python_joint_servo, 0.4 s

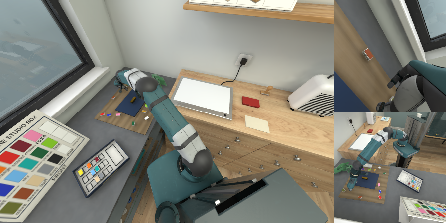R joints -17 59 58 23 -34, 795 218 65, 23 -28 -93, 73 69 -3, 23, tips 16 20 125, 15 73 125, 6 44 74. Torso joints 568. Base. Camera 8 146 710, 54 -22 -81, -37 -93 0
arm.servo_j([-0.297, 1.027, 1.014, 0.394, -0.591])
arm.gripper.move(0.023)
arm.move_thumb(0.016, 0.020, 0.125)
arm.move_index(0.015, 0.073, 0.125)
arm.move_middle(0.006, 0.044, 0.074)
torso.move(0.568)
base.move(0.000, 0.000, 0.000)

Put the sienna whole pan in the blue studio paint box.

arm.servo_j([-0.242, 1.293, 0.582, 0.428, -0.836])
arm.move_index(0.015, 0.073, 0.126)
